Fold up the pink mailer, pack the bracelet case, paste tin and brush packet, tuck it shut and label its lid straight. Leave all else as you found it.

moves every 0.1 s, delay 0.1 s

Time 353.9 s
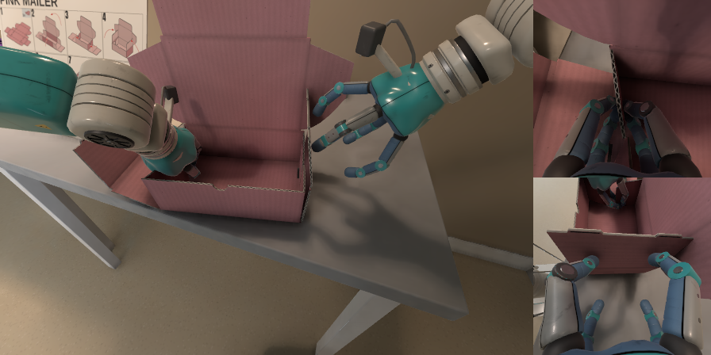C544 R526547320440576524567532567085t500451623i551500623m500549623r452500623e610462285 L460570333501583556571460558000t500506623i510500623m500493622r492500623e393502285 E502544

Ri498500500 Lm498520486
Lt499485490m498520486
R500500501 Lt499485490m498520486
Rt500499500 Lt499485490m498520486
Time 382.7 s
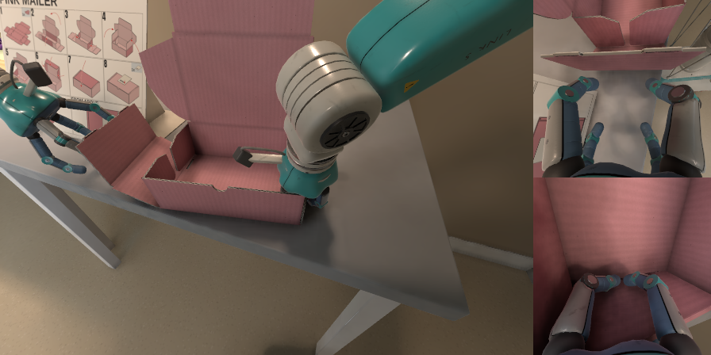C544 R515571317506593537577472557012t500487622i512500622m500513622r488500621e570478296 L421558332560579508550470419085t500549623i549500623m500451623r451500623e365494263 E502544

L507498499500500499500
L514498498500500498500
L520499497499500497500
L523499496499500496500e504503504
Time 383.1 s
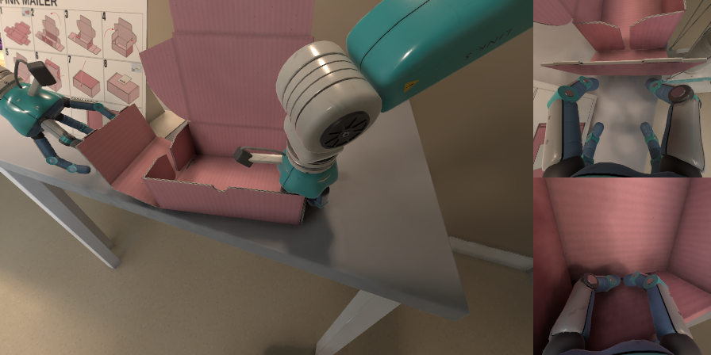C544 R514571317506593537577472557012t500487622i512500622m500513622r488500621e570478296 L425558332562578508550469419085t500549623i549500623m500451623r451500623e366496263 E502544

L528495495500501494500
L532492495499501494500
L532491495499500495500
L530491495500500496500
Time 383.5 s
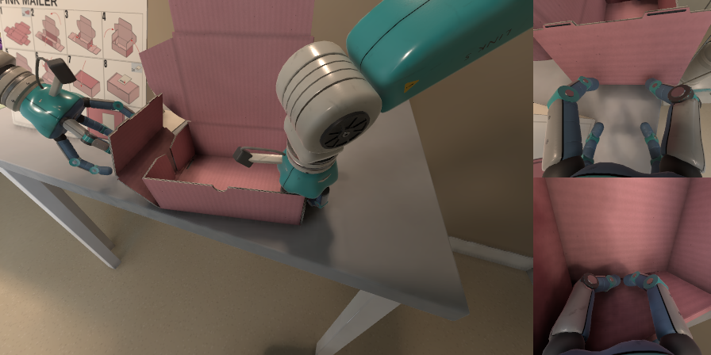C544 R515571317506593538577472557012t500487622i512500622m500513622r488500621e570478296 L438555330568573506546464419085t500549623i549500623m500451623r451500623e368497266 E502544

L528491495500500497500t500499501
L526492495
L527496495501500502500
L528500494501500504500i499500500m500501500r501500500
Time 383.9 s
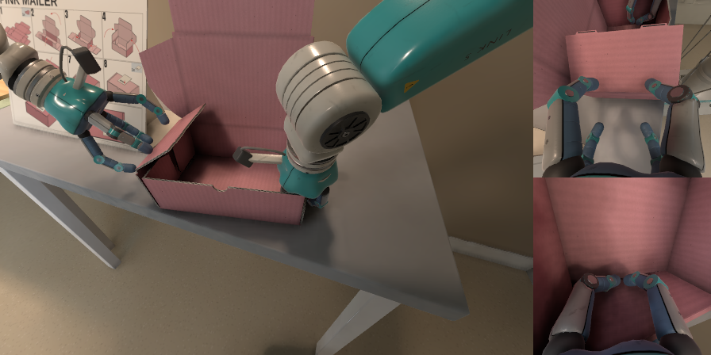C544 R515571317506593537577472557012t500487622i512500622m500513622r488500621e570478296 L449552328570571506545462419084t500548623i549500623m500451623r451500623e371498268 E502544

L524501495502499506500t500496500i494500500m500507500r507500500
L516502496503498508500t500491499i487500499m500514499r514500499
L510502497503498508500t500483497i476500496m500524496r525500496
L506503497503499509500t500480496i474500494m500526494r526500494
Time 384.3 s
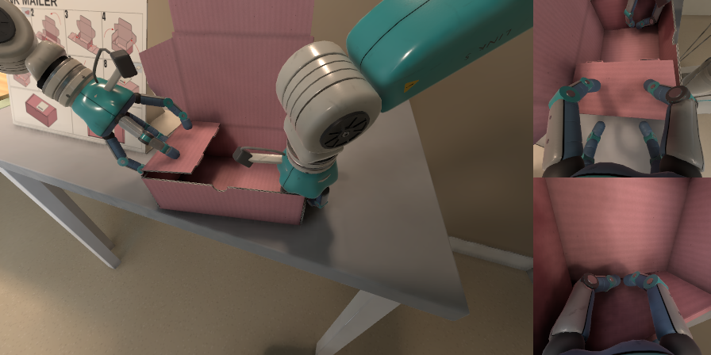C544 R515571317506593537577472557012t500487622i512500622m500513622r488500621e570478296 L458553326563577509550469419070t500543623i541500623m500459623r458500623e374496273 E502544

L505504497504499509500t500503501i506500501m500494501r497500501
L506503497504498509500t500507501i512500502m500488502r495500501
L505505497504498509500t500511502m500484503r491500502
L502507497504498510500t500502501i503500501m500497501r498500501
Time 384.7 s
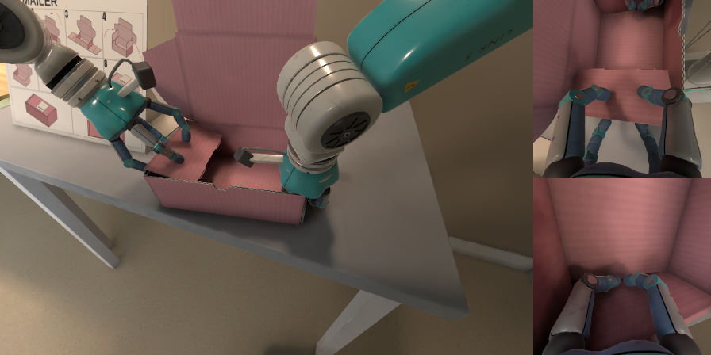C544 R515571317506592538578472557012t500487622i512500622m500513622r488500621e570478296 L459555325551585515555481419064t500540623i537500623m500462623r460500623e375494276 E502544

L500507497504498510500t500496500i493500500m500507500r505500500
L499507497505497511500t500490499i487500498m500515498r513500498
L499506497506497512500t500490498i487500497m500514497r513500497
L500505497507497512500t500490498i488500497m500513497r514500497
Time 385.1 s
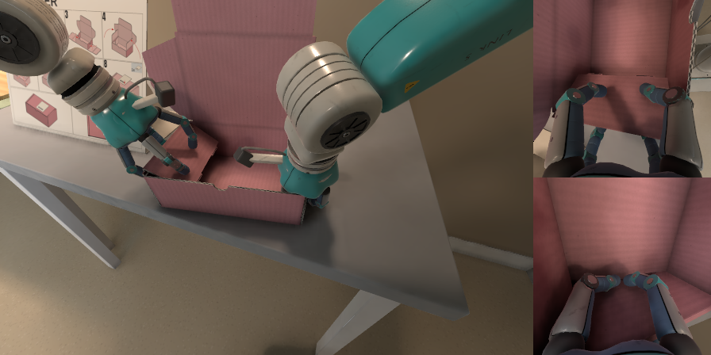C544 R515571317506592538578472557012t500487622i512500622m500513622r488500621e570478297 L459559324537590522560496420056t500537623i531500622m500468623r464500623e378495278 E502544

L500504497507497512500t500490498i490500497m500511497r512500497
L500504496507498512500t500490498i490500498m500511497r512500498
L500503497507498511500t500490498i491500498m500512497r512500498
L500502497505498510500t500491498i490500497m500512496r511500497
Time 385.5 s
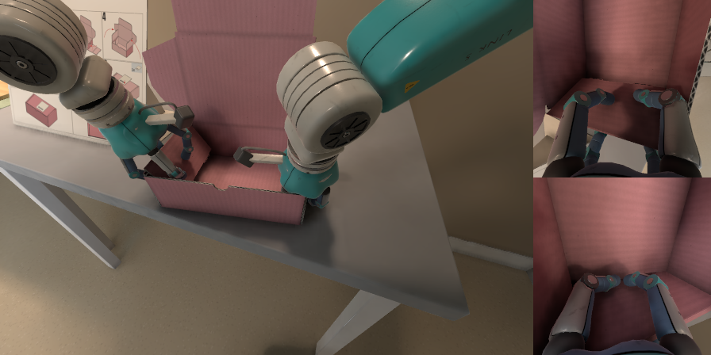C544 R515571317506592538578472557012t500487622i512500622m500513622r488500621e570478296 L458561323519592533562515423038t500527621i521500620m500476621r474500621e382497281 E502544

L499503498503498508500i489500496m500513496r512500497
L497503499501499506500t500493498i487500495m500513495r511500496
L495503499500499505500t500493498i486500494m500514495r512500496
L494503499500499504500t500492497i485500493m501514494
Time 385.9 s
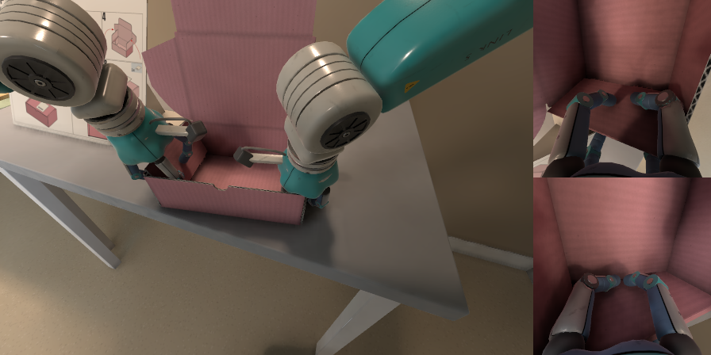C544 R515571317506592538578472557012t500487622i512500622m500513622r488500621e570479297 L457562322509592537562525425031t500524621i520500620m500480620r479500620e385498282 E502544

L495502500t500492497i483500491m501513494r510500496
L496501500499500502500t500492497i481500490m501512494r510500496
L497501500t500492496i480500489m502513493
Lt500491496i479500488m502514493r511500495
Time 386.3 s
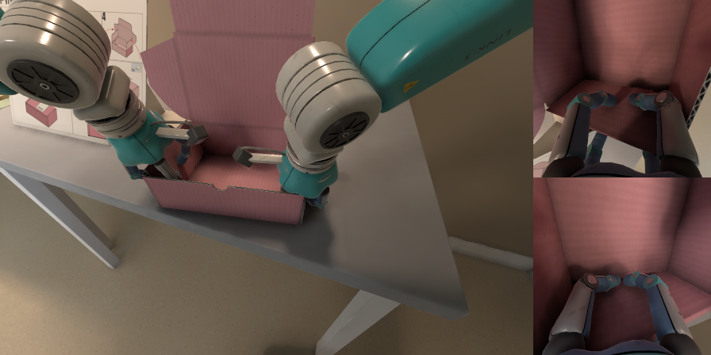C544 R514571317506592538577472557012t500487622i512500622m500513622r488500621e569479296 L457562322506592538561527425026t500521620i519500620m500482620r482500620e386498283 E502544

Li479500487m502515493r511500495
Lt500491496i477500486m502516492r512500494
Li476500484m503517491r513500493
Lt500490495i475500484m503518491r514500493
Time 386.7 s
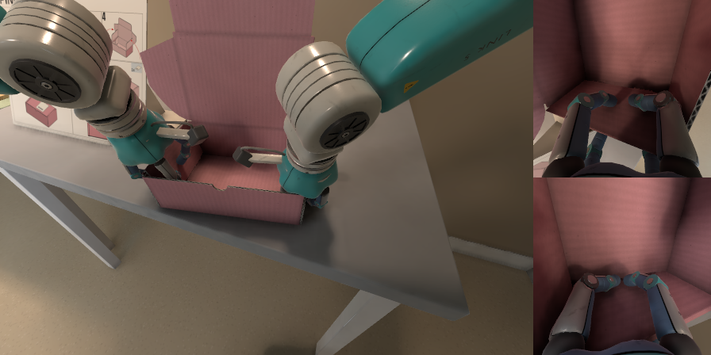C544 R514571317506592538577472557012t500487622i512500622m500513622r488500621e569479296 L457562322506592538561527425024t500520620i518500620m500483619r482500619e386498283 E502544

Lt500490495i474500482m503518490r515500492
Lt500489495i474500481m504519489r516500492
Lt501489494i473499480m504520488r517500491
Li472499478m504521487r518499490
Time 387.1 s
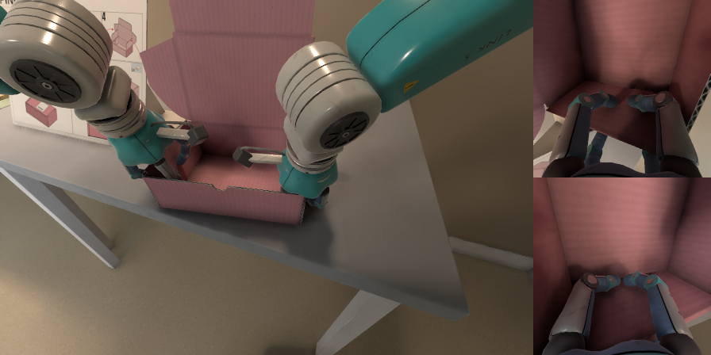C544 R514571317506592538577472557012t500487622i512500622m500513622r488500621e569479296 L457562322505592538561527425022t500519619i518500620m500483619r483500619e386498283 E502544

Lt500488493i476500485m500522486r520500487
hold
hold
Li477500485
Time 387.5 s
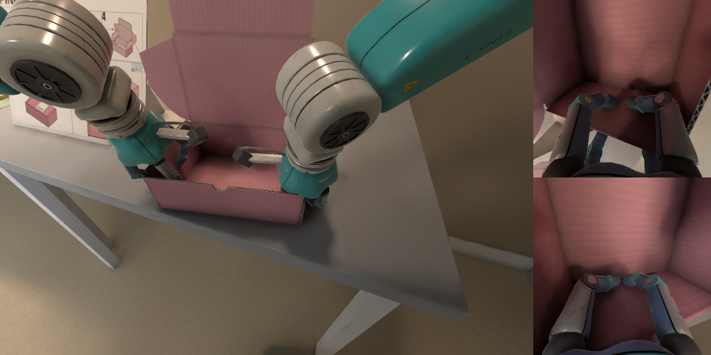C544 R514571317506592538577472557012t500487622i512500622m500513622r488500621e570479296 L456562322505593538561527425020t500517618i517500619m500484619r484500618e386498283 E502544

Lr519500488
hold
L499503499
L498508499
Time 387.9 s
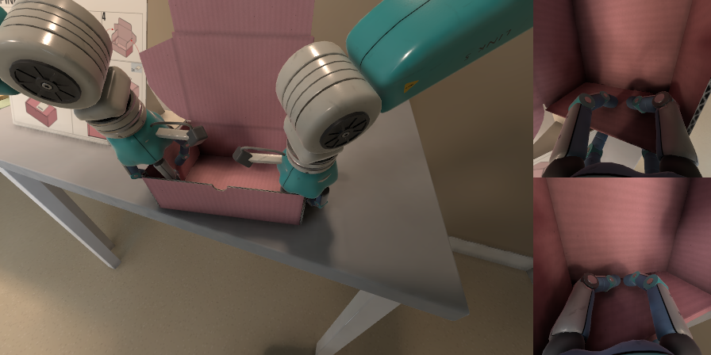C544 R514571317506592538577472557012t500487622i512500622m500513622r488500621e570479296 L456562322505593537561527425019t500517618i517500619m500485619r485500618e386498283 E502544

L498513499
L499516499t500491495i478500486m500518489r516500491
L500515498i479500487m500516490r514500493
R500503499500501499500 Lr513500494
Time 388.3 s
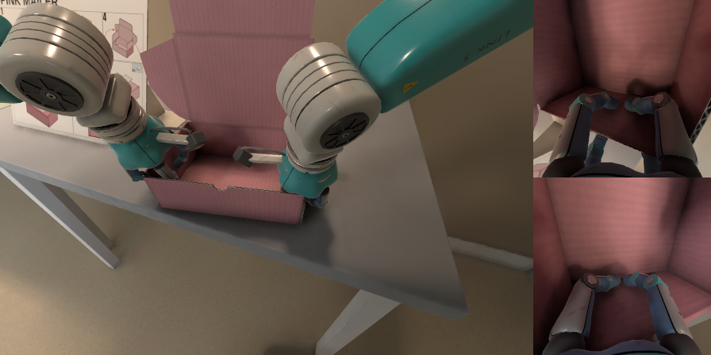C544 R514571317506592538577472557012t500487622i512500622m500513622r488500621e570479297 L455564323505592539561528426012t500514616i515500618m500489616r488500615e385499282 E502544

Lt500494497
hold
Lr513500493
hold
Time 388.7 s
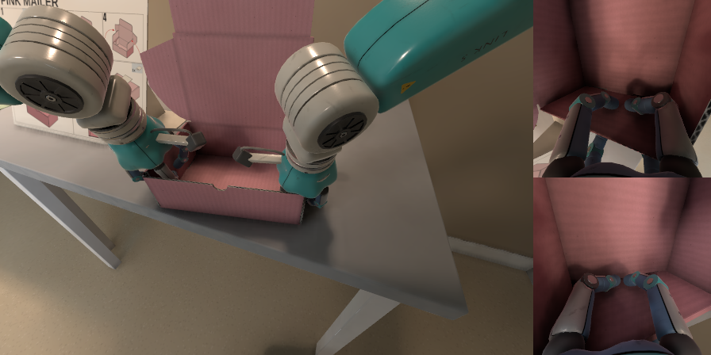C544 R514571317506592538578472556012t500487622i512500622m500512622r488500621e569479297 L455564323505592539561528426012t500514616i515500618m500489616r488500615e385499282 E502544

hold
R501501499t500515491i479500486m500478486r518500489 L501510498
R501499499t500514492i480500487m500479487 L501507498
Rt500505498i493500497m500492497r506500497 L501504498
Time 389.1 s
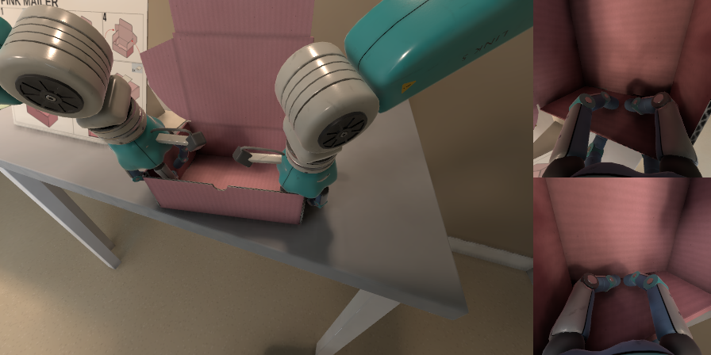C544 R515571317506593537578472557012t500487622i512500622m500512622r488500621e570479297 L456564323505592539561528426012t500514616i515500618m500489616r488500615e385498282 E502544

R500498499t500499500i501500500m500501500r499500500 L500501498
R500491499t500498500i502500500m500502500r498500500
R500482500t500497500i503500500m500503500r497500500
R500472500t500496500i504500500m500504500r496500500
